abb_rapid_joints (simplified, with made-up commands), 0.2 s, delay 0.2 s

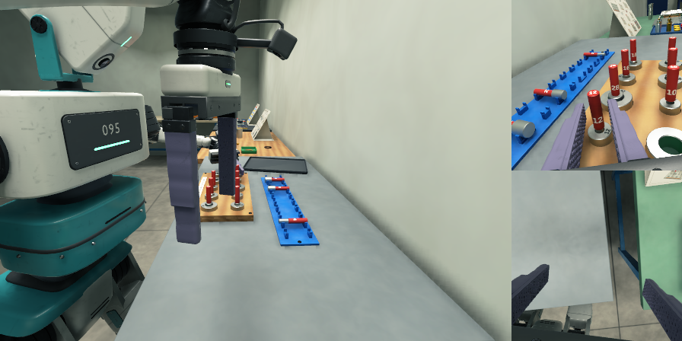R joints 120 37 -91 98 116 -103 64, 420 -160 225, 0 0 -100, 0 -100 0, 128. L joints 111 126 -120 85 -27 84 -102, 277 501 64, 62 -74 -27, -77 -64 0, 31. Torso joints 333. Base. Camera 534 -454 367, -18 94 -29, 98 19 2
T_ROB_R: MoveAbsJ [120.0,37.0,-91.1,97.8,116.5,-103.1,63.6], v10, fine, tool0;
T_ROB_R: g_MoveTo 128.0;
T_ROB_L: MoveAbsJ [111.4,126.2,-119.6,84.9,-26.6,83.5,-101.7], v10, fine, tool0;
T_ROB_L: g_MoveTo 30.6;
Set_torso [333.4];
Set_base [0.0,0.0,0.0];

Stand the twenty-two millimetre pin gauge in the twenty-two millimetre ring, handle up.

T_ROB_L: MoveAbsJ [102.7,126.5,-105.4,91.7,-30.6,82.0,-91.7], v300, fine, tool0;
